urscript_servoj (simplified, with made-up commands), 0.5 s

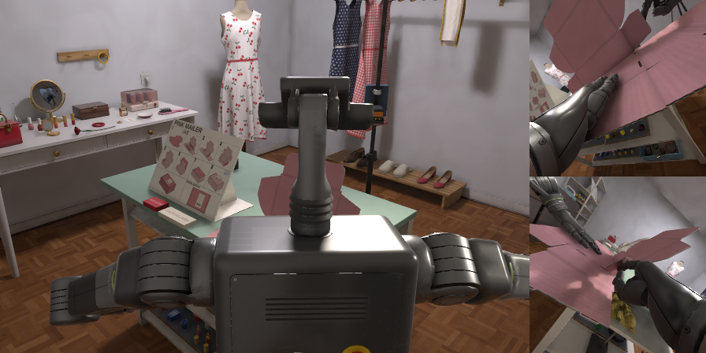R joints 43 73 -69 118 -11 5 72, 430 -179 808, 36 45 -82, 52 64 57, 0, tips 33 78 95, 27 109 122, 5 40 64, -10 38 59, -22 37 54. L joints 47 49 -80 123 -5 -45 66, 428 71 750, 33 -21 -92, -77 50 -39, 29, tips 56 -104 74, 27 -143 97, 4 -153 102, -17 -145 97, -40 -123 85. Torso joints 228. Base. Camera -577 80 1516, 93 -2 -37, -2 -100 0
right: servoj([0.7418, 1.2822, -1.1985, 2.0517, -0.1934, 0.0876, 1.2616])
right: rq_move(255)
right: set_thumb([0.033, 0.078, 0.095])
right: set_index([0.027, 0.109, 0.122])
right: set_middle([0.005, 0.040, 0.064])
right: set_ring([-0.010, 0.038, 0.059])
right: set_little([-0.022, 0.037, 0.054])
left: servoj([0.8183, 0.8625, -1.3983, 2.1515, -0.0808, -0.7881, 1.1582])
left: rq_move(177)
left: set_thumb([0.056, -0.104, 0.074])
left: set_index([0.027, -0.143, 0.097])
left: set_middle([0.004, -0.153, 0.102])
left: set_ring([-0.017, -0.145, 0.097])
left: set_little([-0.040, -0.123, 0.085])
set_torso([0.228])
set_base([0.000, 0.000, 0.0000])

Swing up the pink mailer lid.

right: servoj([1.1919, 1.0809, -1.5648, 2.2922, 0.2123, -0.7100, 1.1441])
right: set_thumb([0.033, 0.078, 0.094])
right: set_index([0.029, 0.111, 0.121])
left: servoj([0.8515, 0.8479, -1.4288, 2.1326, 0.0103, -0.8205, 1.1233])
left: rq_move(217)
left: set_thumb([0.055, -0.104, 0.074])
left: set_index([0.026, -0.135, 0.105])
left: set_middle([0.005, -0.134, 0.119])
left: set_ring([-0.017, -0.142, 0.099])
set_base([0.000, 0.000, 0.0001])
